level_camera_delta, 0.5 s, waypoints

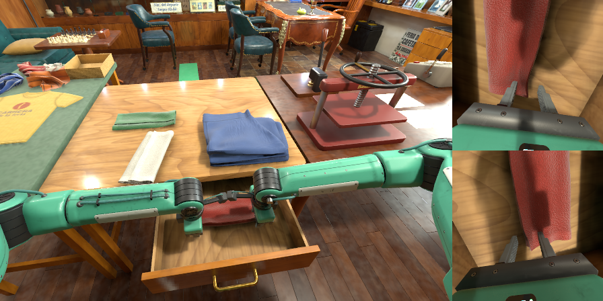R 103 631 364, -2 99 13, -15 -13 98, 44. L -98 634 333, -2 99 14, 15 14 -98, 44. Base. Head -8 42. Camera 1309, 0 67 74, 100 0 0

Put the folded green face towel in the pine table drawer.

R500475480500500500502 L505475480494500499502 B500500500 E502498
